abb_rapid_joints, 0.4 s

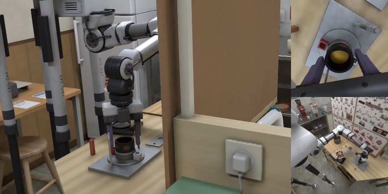R joints 9 101 101 97 80 78 -46, 537 -440 64, 0 0 -100, 84 54 0, 67. Torso joints 664. Base. Camera 1065 -1463 551, -39 87 -29, 92 39 -6
MoveAbsJ [8.8,100.7,100.8,96.6,80.2,78.3,-45.9], vmax, fine, tool0;
g_MoveTo 66.8;
Set_torso [664.3];
Set_base [0.0,0.0,0.0];

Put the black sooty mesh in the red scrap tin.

MoveAbsJ [8.7,101.1,100.3,96.5,79.7,78.7,-45.8], vmax, fine, tool0;
g_MoveTo 51.7;
Set_base [-0.1,-0.1,0.0];
